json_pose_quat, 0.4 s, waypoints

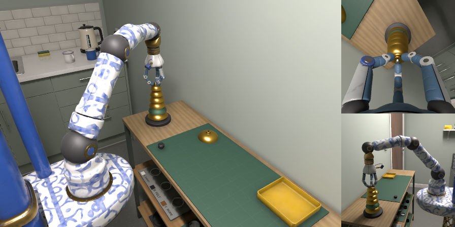R 529 287 221, 0 0 -100, -20 98 0, 18, tips 0 -18 145, 14 8 145, -15 9 145. Base. Camera -52 -680 706, 49 71 -51, 81 -58 -3
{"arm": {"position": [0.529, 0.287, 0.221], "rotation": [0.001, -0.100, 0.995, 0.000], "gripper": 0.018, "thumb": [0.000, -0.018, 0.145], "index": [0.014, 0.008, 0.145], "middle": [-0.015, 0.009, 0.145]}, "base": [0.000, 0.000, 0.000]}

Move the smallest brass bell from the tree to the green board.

{"arm": {"position": [0.529, 0.287, 0.236], "gripper": 0.003, "thumb": [0.000, -0.012, 0.143], "index": [0.009, 0.005, 0.142], "middle": [-0.008, 0.004, 0.142]}}
